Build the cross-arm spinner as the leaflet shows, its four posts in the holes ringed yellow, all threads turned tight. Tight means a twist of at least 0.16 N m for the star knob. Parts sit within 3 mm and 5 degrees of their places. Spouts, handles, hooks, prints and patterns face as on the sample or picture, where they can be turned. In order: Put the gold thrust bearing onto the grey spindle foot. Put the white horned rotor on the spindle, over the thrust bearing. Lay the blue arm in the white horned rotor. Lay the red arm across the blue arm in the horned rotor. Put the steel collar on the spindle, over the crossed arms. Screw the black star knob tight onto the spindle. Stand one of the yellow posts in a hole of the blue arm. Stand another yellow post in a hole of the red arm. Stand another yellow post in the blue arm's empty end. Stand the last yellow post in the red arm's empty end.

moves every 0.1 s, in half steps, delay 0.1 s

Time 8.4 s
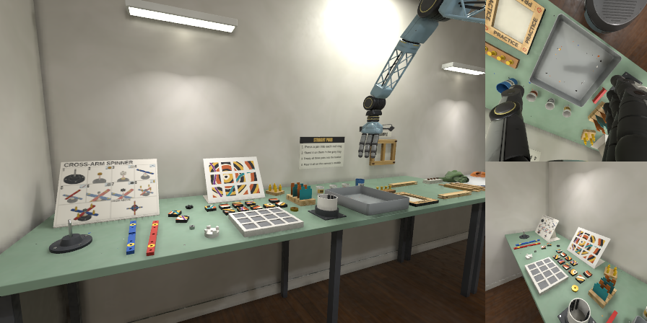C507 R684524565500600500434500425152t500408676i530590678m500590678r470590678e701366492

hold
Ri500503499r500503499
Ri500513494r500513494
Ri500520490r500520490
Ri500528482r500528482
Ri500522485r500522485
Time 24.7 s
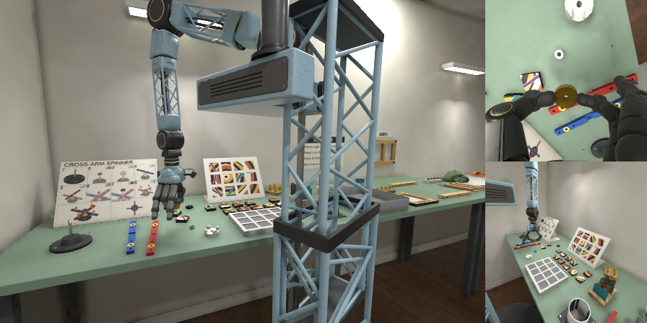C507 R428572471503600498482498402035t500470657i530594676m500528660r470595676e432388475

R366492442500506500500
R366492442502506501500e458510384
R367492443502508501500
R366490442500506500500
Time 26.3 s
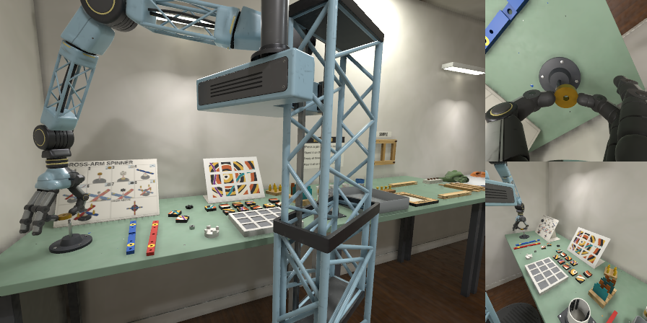C507 R347570436504600498468499405035t500470658i530594676m500528660r470595676e412408417

R502500501500502500500
R502498504
R503494512502500501500
R504492521502500504500
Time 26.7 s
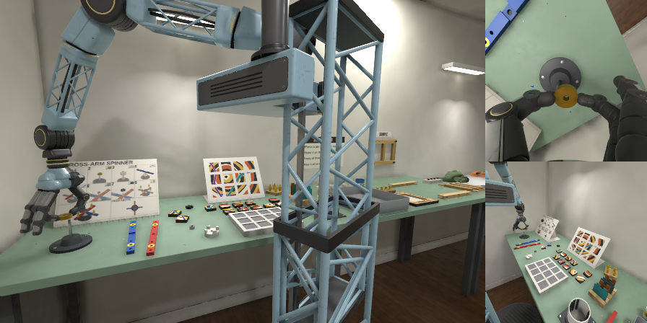C507 R348569436503600498467499405035t500470658i530594676m500528660r470595676e412408417

R504492521502500504500
R503494515
R502496507502500501500
hold
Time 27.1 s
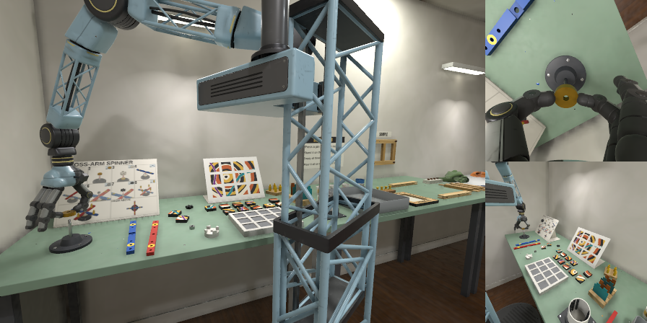C507 R348568440501600499467500405035t500470658i530594676m500528660r470595676e412406419

hold
R500506500
R500512500
R500516500
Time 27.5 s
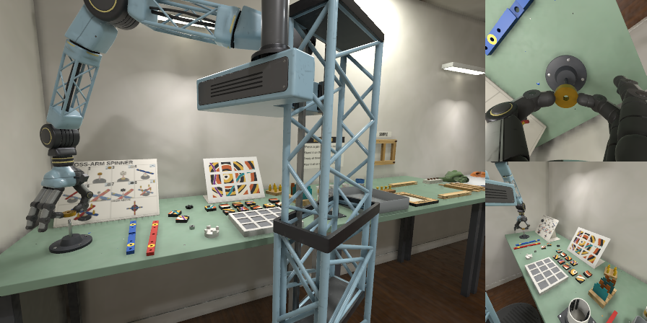C507 R348569440501600500467500405035t500470658i530594676m500528660r470595676e412406419

R500512500t500515493m500478490
R502510501
R502510501
R500512500
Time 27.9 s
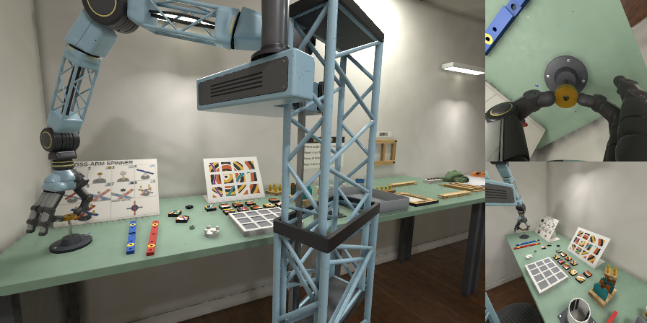C507 R348572440501600500467500405035t500470657i530594676m500528660r470595676e412408419

R500512500
R500514500
R502518501
R502522501e496520495
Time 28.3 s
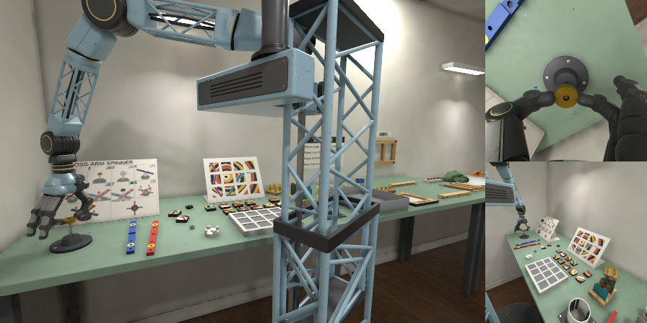C507 R348575440501600500467500405035t500470657i530594676m500528660r470595676e411411420

R502526501
R500528500
R500530500
R500528500
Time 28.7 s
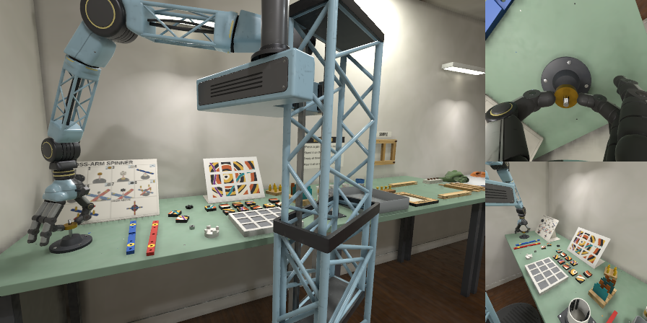C507 R348581440501600500467500405035t500470657i530594676m500528660r470595676e410416419

R503528500
R500524500
R502520501
R502514501
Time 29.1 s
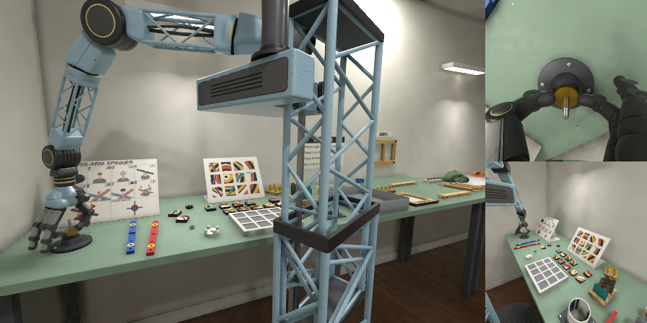C507 R348586440501600500467500405035t500470657i530594676m500528660r470595676e409421420

R502508501
R500504500
R500502500
hold
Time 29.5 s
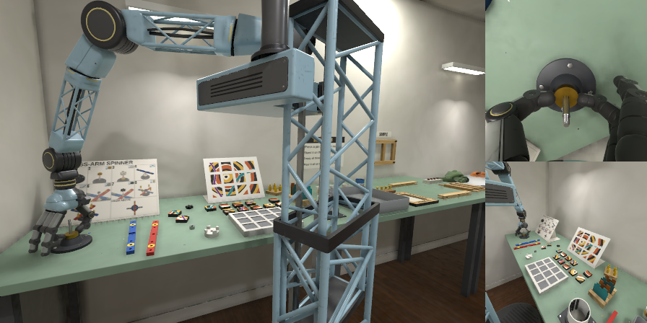C507 R348588440501600500467500405035t500470657i530594676m500528660r470595676e409423420

hold
Rt500511495m500483494
R502498501t500504498m500494498
Rt500499500m500499500
R500498500m500500499
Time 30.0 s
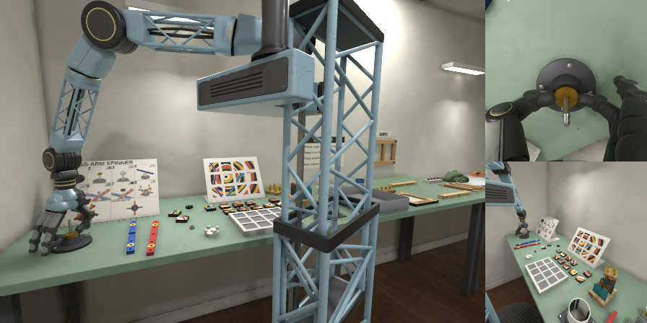C507 R348588440501600500467500405036t500470657i530594676m500529660r470595676e409423420

R500498500t500499500
Rt500499500m500500499
Rt500497500m500502500
Rt500494500i500510495m500505500r500510495
Ri500517491m500505500r500519489
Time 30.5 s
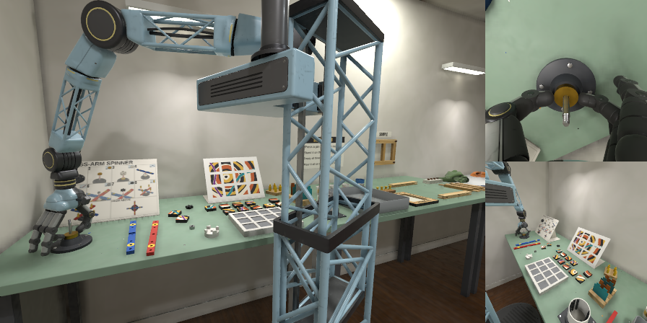C507 R348588440501600500467500405040t500467658i530594676m500531660r470595676e409423420

Rt500497500i500520488m500503500r500520488
R500496500t500498502i500516489m500502502r500519487
R502476501t500496507i500514489m500504507r500513491
R504454501t500494510i500510492m500506510r500509493
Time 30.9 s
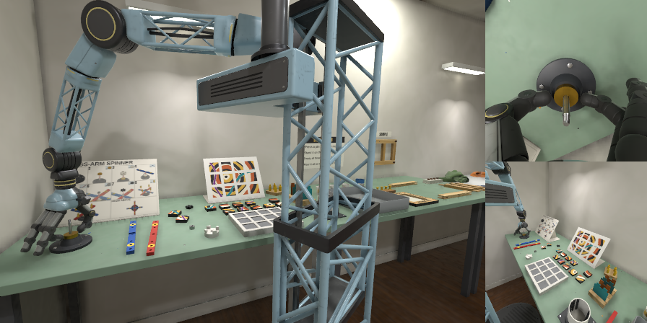C507 R348588440501600500467500405049t500463658i530614665m500535660r470615664e409423420

R515440504m500505508
R532444504t500497505i500503497
R561462512t500496503i500502499e512438504
R592482515t500499501
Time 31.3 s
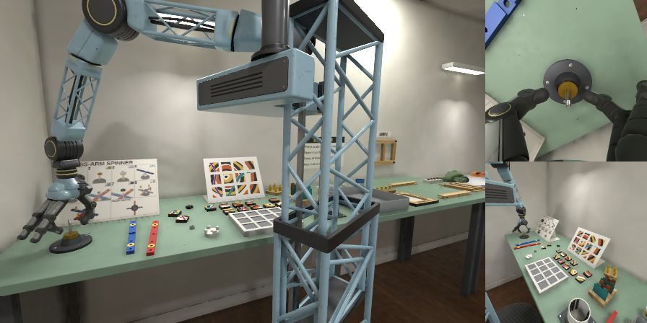C507 R351578441500600500467500405062t500457668i530623658m500542670r470624657e411412421

R617498519t500501499
R630506522
R636510527
R636508524
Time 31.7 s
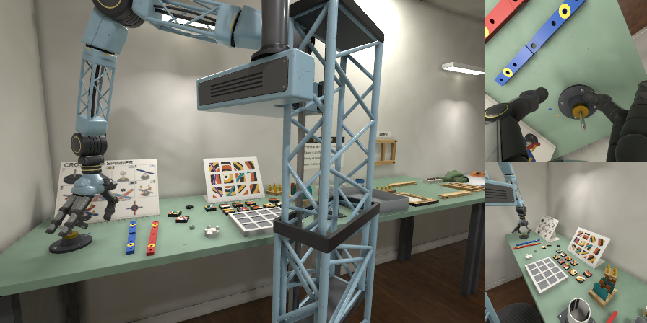C507 R373576444500600500467500405063t500456669i530625657m500542671r470624657e414400427

R636504524
R637502522498500499500
R636502524
R637502525
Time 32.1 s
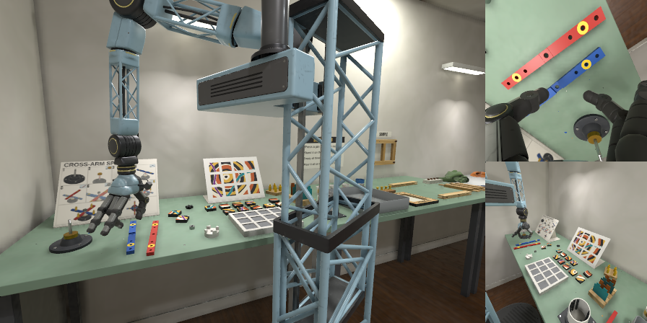C507 R401577449500600500468500405061t500457668i530625657m500542671r470624657e418394443

R636502524
R637502522499500502500e536506611
R636502524e540516615
R636500527e544520613
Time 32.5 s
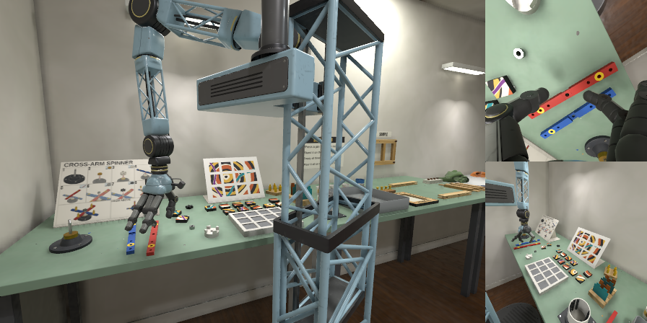C507 R429578454500600499468499405061t500457668i530625657m500542671r470624657e424393463

R636500524e544524603
R633498521e547528597
R617500519e542530583
R596504516e536534568
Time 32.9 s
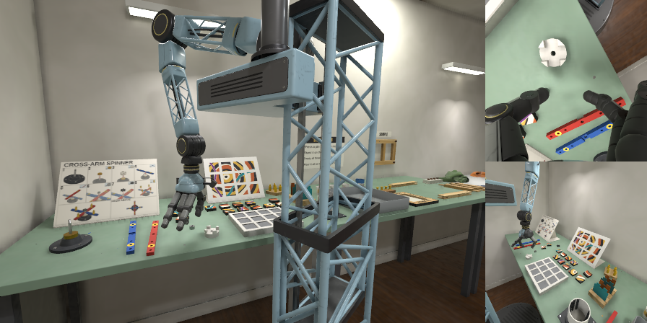C507 R457577459499600499468499405061t500457668i530625657m500542671r470624657e433398485

R563514511e522534547
R531520506e507532523
R510516503e499522507
Re497506500
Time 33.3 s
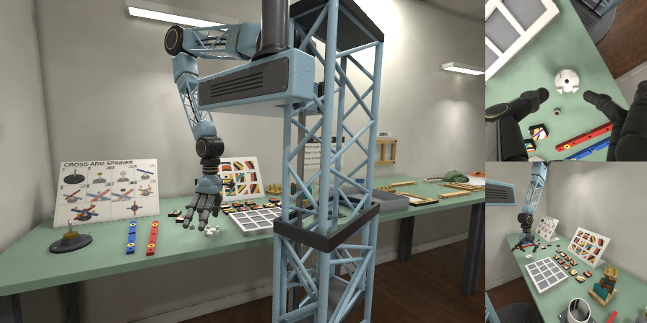C507 R471580461499600499468499405061t500457668i530625657m500542671r470624657e439405496

hold
hold
R500508497498532499500
R501518496497564500500
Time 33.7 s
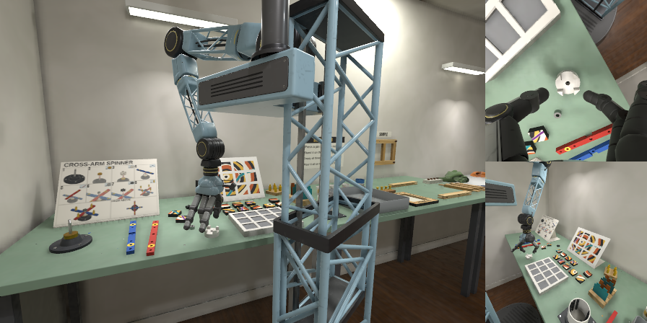C507 R472580461500600499468499405061t500457668i530625657m500542671r470624657e439406496

R504524495499584502500
R502526497499586502500
R501536496500560500500
R500544497500528500500e523558533
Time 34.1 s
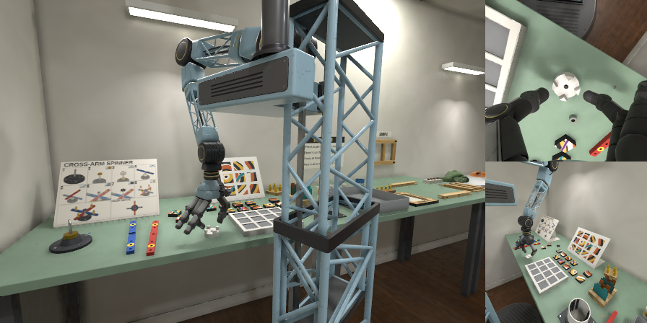C507 R472585460499600499424498435061t500457668i530625657m500542671r470624657e448413509

R498538499
R500524500
R500512500
hold
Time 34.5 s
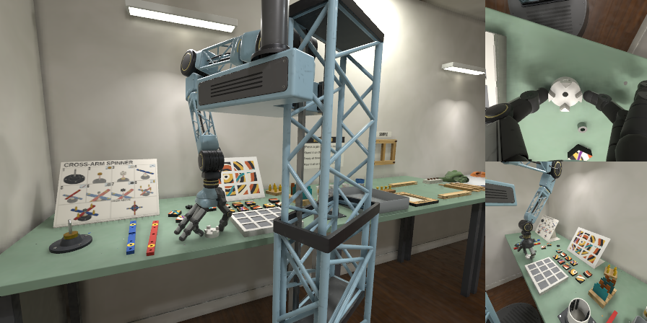C507 R472592460499600499417498445061t500457668i530625657m500542671r470624657e450422513

Rt500499501
hold
R500502500499500502500t500501498m500498497
Rt500505492m500495492
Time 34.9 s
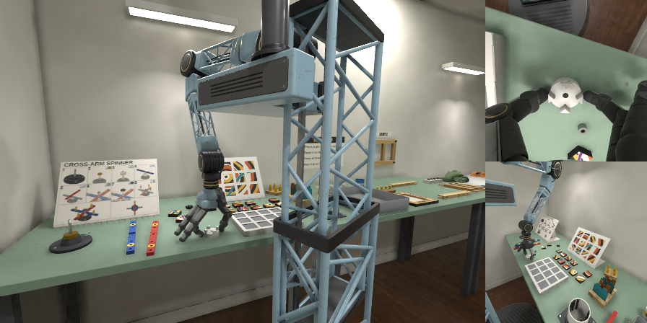C507 R472593460499600499417499445062t500457668i530625657m500542671r470624657e450422512

hold
Rm500495493
Rt500503502m500495501r500499501
Rt500508504i500496503m500484499r500495504
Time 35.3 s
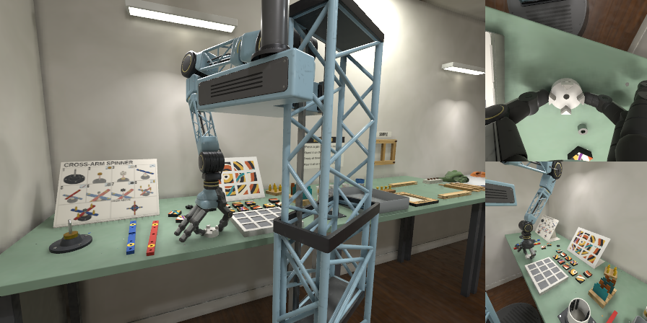C507 R472593460499600499417498445054t500460661i530625657m500538663r470624657e450423513

Rt500515501i500492506m500475494r500493506
Rt500517498i500493506m500473491r500492506
Rt500519493i500492506m500474487r500492506
Rt500519491i500492506r500492506
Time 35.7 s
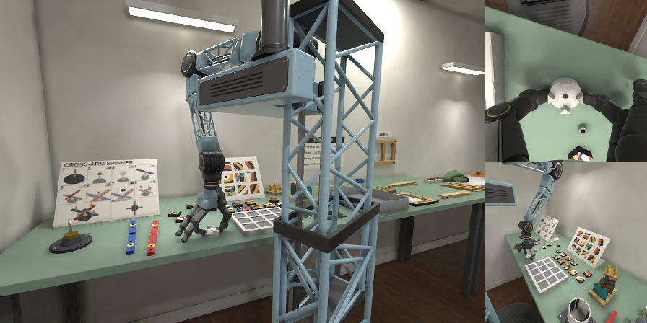C507 R472593460499600499417498445051t500460666i530618662m500535665r470618662e451423513

Ri500492506m500475488r500492505
Ri500492505r500492505
Ri500492505m500475490r500492505
R500496500i500492505r500492505
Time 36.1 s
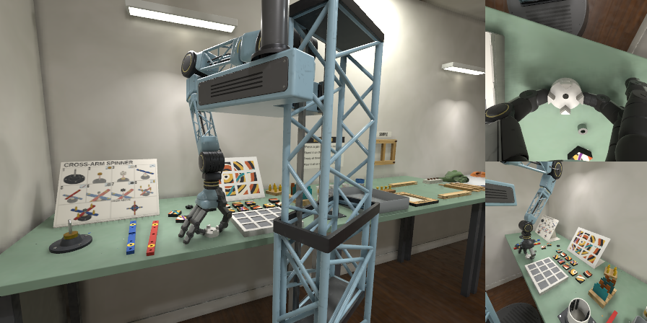C507 R472593460499600499417498445051t500461665i530610669m500535664r470608669e451423513

R500480500i500492505r500492505
R493464499500502500500
R459454494500510500500
R419452488500522500500
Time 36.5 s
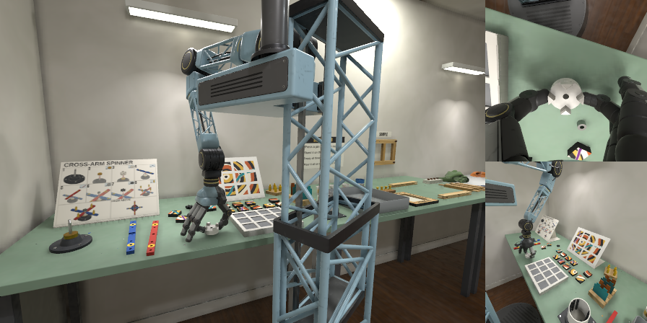C507 R471589460498600499416498445051t500461664i530600674m500535664r470600675e450419512

R385452482500530497500e454416429
R371456481500532497500e449418415
R367460483498532499500e444424399
R371466484498532499500e443432388
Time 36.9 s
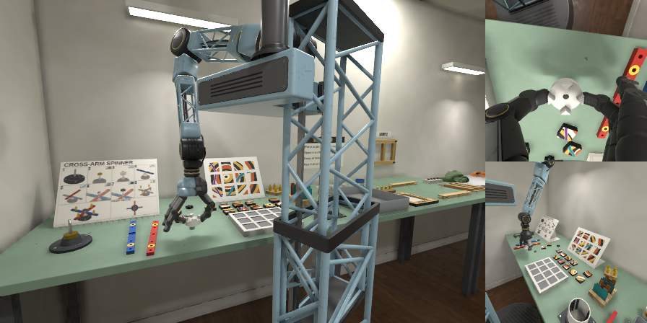C507 R451580457499600499408499462051t500461664i530599675m500535664r470598675e442403499

R388472484500528500500
R408478485500522500500
R425482490500518500500e462468408
R428482492500516500500e467472406
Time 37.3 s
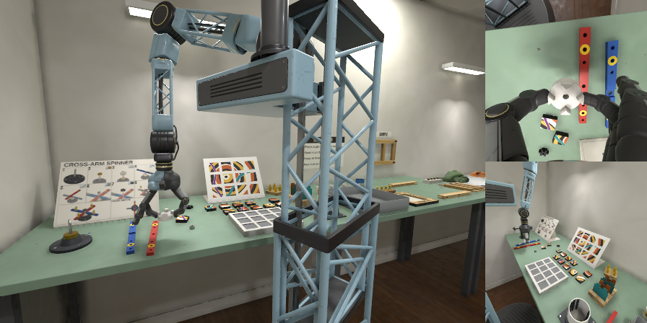C507 R427574454500600499402499481051t500461664i530599675m500535664r470598675e431391477

R436486491500514500500e468480404
R443488492500514500500e468484394
R451490492500512500500e468490387
R449490494502512501500
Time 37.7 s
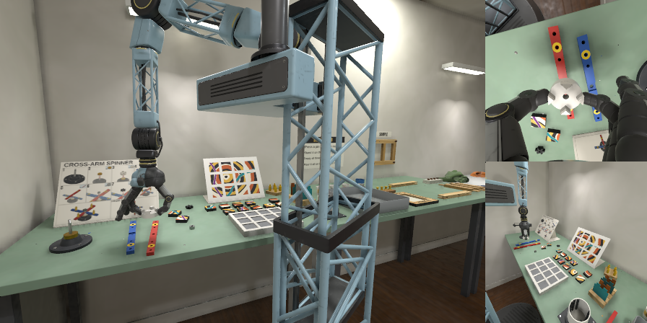C507 R414571452500600498400500492051t500461664i530599675m500535664r470598675e424387456

R446488494500512500500e478500392
R433486491500516500500e482506390
R419484488500520500500e486508401
R408484485500522500500e486518403
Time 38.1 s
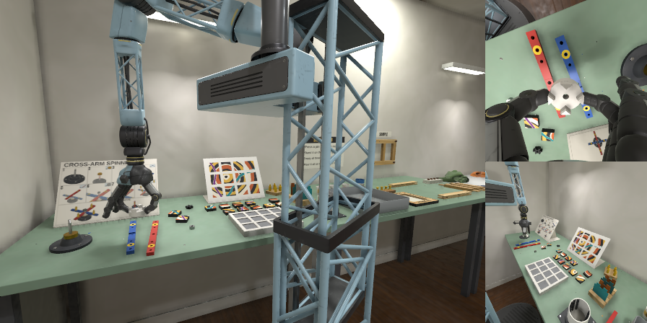C507 R402569450499600498400499502051t500461664i530599675m500535664r470598675e419386434

R394484484500524500500e485532395
R378484481500528500500e486544393
R364484476500530500500
R363488475500530500500
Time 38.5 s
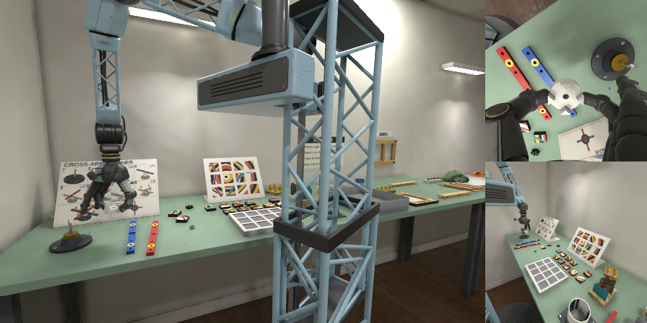C507 R380565447500600497402500520051t500461664i530599675m500535664r470598675e417393412

R374494476502528501500
R390498478502524501500
R419508483500516503500
R452516491500510503500t500518493i500501499m500475491e491542493
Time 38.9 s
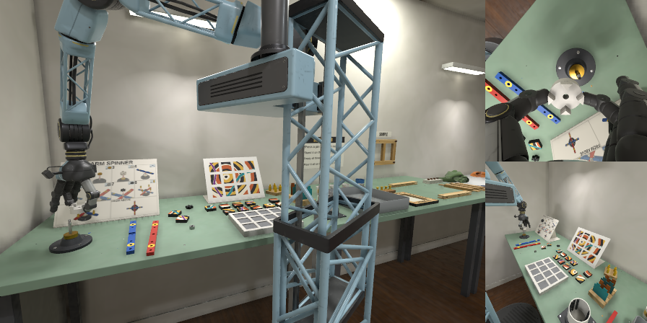C507 R354564442501600498408501538051t500461664i530599675m500535664r470598675e414406399

R480516497e494526498
Re498508499
Ri500498501
R502498501499500502500
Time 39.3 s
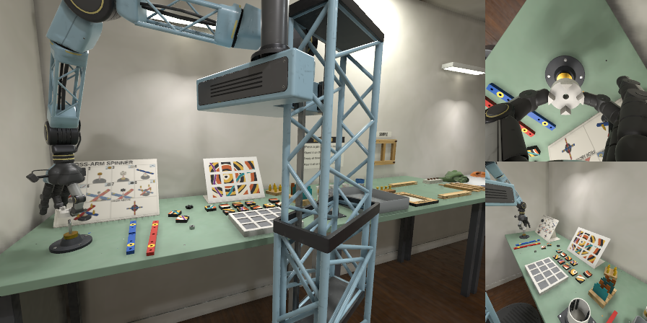C507 R347566441500600498410501543051t500461664i530599675m500535664r470598675e413412398

hold
R504502501500502503500
R507502501501500506500
R507506501499500507500
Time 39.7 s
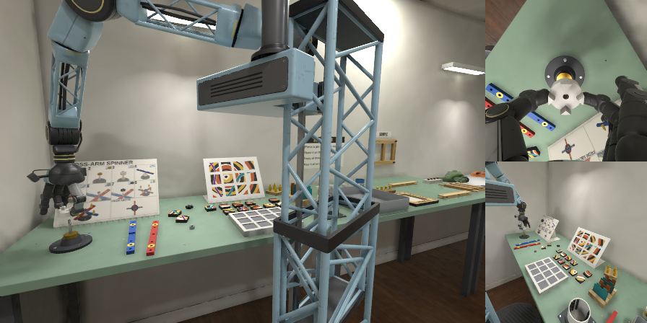C507 R347566441499600498410500543051t500461664i530597676m500535664r470598675e413411398

R504508501501500506500
R502512501
R501512498
R500512500499500502500
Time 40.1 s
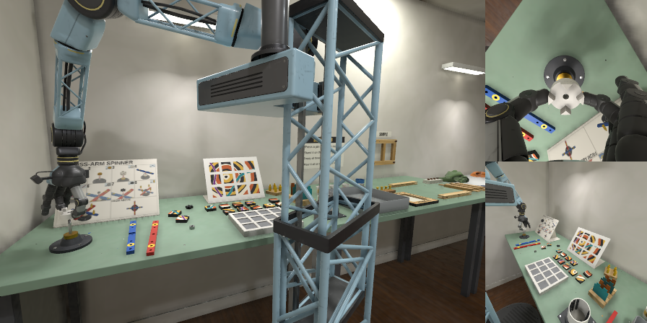C507 R348568441495600498410496543051t500461664i530597676m500535664r470598675e413410399

R502512501
R502512501
R501512498
R500514500
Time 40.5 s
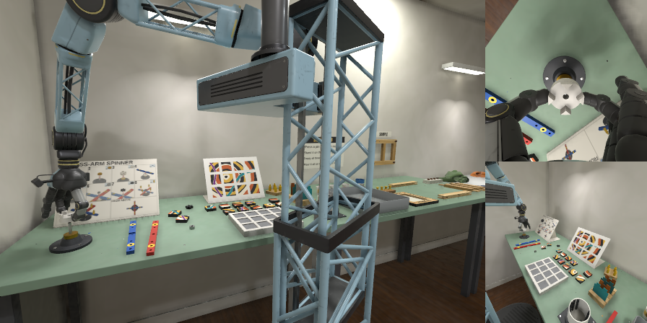C507 R348571441495600498410496543051t500461664i530597676m500535664r470598675e412412401

R502518501
R502522501
R500524500
R500526500
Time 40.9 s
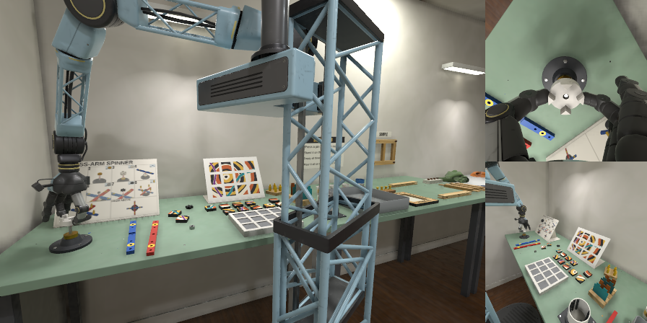C507 R348575441495600498410496543051t500461664i530597676m500535664r470598675e412415402

R500526500e498526493
R500526500e496528495
R500522500e496522502
R502518501e498512506
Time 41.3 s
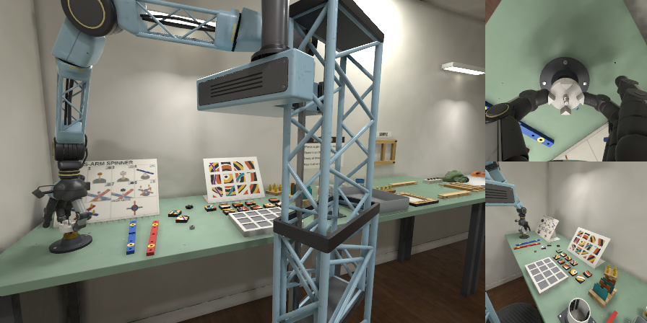C507 R348580440495600498410496543051t500461664i530597676m500535664r470598675e411420401

R502512501e499510502
R500506500i500499500m500476492e499506502
R500504500e499504502
Re500502500
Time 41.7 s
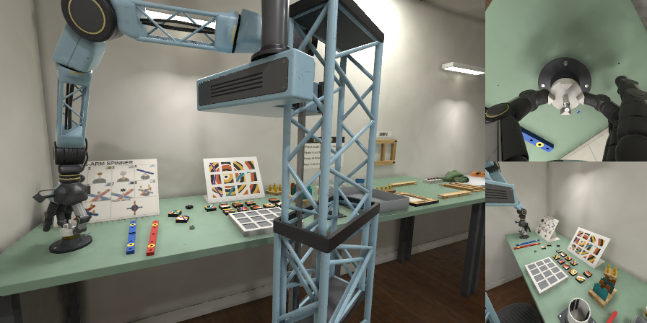C507 R348583440495600498410496543051t500461664i530597676m500535664r470598675e411423402

Rt500519492i500498500
hold
hold
Rt500515495m500478493
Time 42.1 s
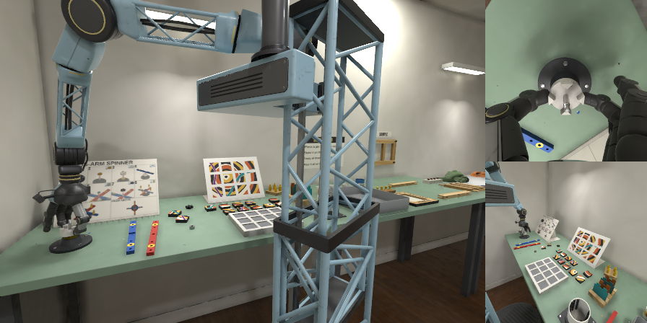C507 R348583440494600498410496543051t500462663i530594676m500536664r470598675e411423402

R502498501t500507498m500490498
Rt500500501m500500501
R500498500t500500501
Rt500499502m500500502
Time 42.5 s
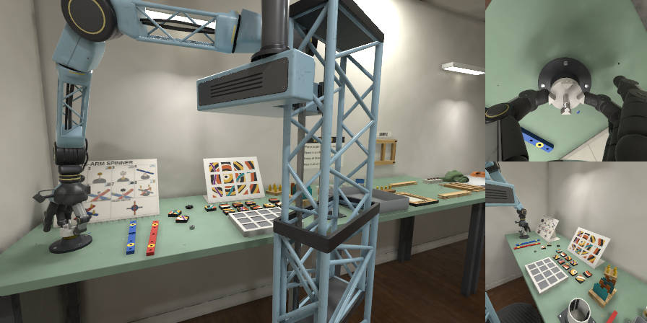C507 R348583441494600498410496543053t500460664i530594676m500537665r470598675e411423402

Rt500499502m500500503
R500498500t500498504m500501505
R500492500t500499503m500501505
R500478500t500500502
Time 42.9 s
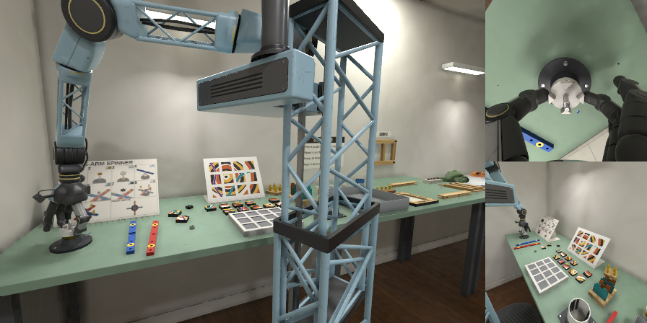C507 R348583441495600498410496543057t500458668i530594676m500539669r470598675e411423402

R502464501t500499501i500512494m500501501r500511494
R502454501i500520489m500501499r500515491
R500454500m500502499r500515491
R500462500i500518488r500511492
